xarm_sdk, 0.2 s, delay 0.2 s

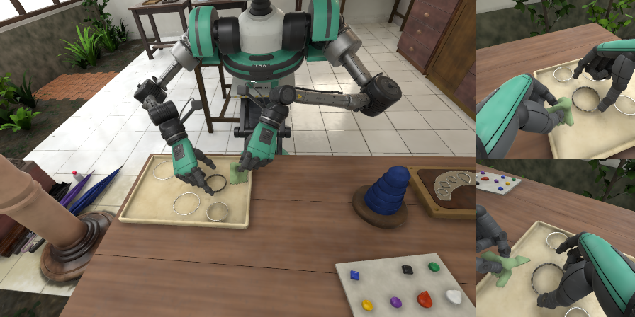R 563 -126 42, -7 49 -87, 99 13 -1, 55, tips 15 -1 125, 15 94 125, 6 44 74, -10 40 66, -22 39 60. L 525 -42 58, 1 -50 -86, -100 -1 0, 0, tips 17 -43 123, 16 -59 124, 7 -45 62, -10 -43 56, -22 -42 51. Base. Camera 951 39 515, -70 -14 -70, -11 99 -9
right.set_servo_cartesian([562.8, -126.2, 41.7, -179.6, -29.7, 97.6])
right.set_gripper_position(491)
right.move_thumb(15.0, -1.3, 124.7)
right.move_index(15.2, 94.4, 125.5)
right.move_middle(6.3, 44.0, 74.1)
right.move_ring(-9.6, 39.9, 65.9)
right.move_little(-21.6, 39.3, 59.6)
left.set_servo_cartesian([524.6, -42.5, 57.6, -179.9, -30.2, -89.3])
left.set_gripper_position(0)
left.move_thumb(16.7, -43.0, 122.7)
left.move_index(15.9, -59.1, 124.0)
left.move_middle(6.6, -44.9, 62.5)
left.move_ring(-10.3, -43.1, 56.0)
left.move_little(-22.0, -41.9, 50.6)
base.move(0.0, 0.0, 0.0)

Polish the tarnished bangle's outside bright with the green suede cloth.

right.set_servo_cartesian([563.2, -126.2, 40.3, -179.6, -29.7, 96.1])
right.set_gripper_position(494)
right.move_thumb(14.9, -1.5, 124.7)
right.move_index(15.2, 94.8, 125.4)
right.move_middle(6.3, 43.9, 74.3)
right.move_ring(-9.6, 39.9, 66.6)
right.move_little(-21.5, 39.3, 60.0)
left.set_servo_cartesian([524.1, -42.5, 57.2, -179.9, -30.2, -89.3])
left.move_thumb(16.6, -49.6, 120.6)
left.move_index(16.9, -52.1, 121.8)
left.move_middle(6.6, -44.9, 62.4)
left.move_ring(-10.8, -42.6, 55.7)
left.move_little(-21.6, -41.9, 50.5)
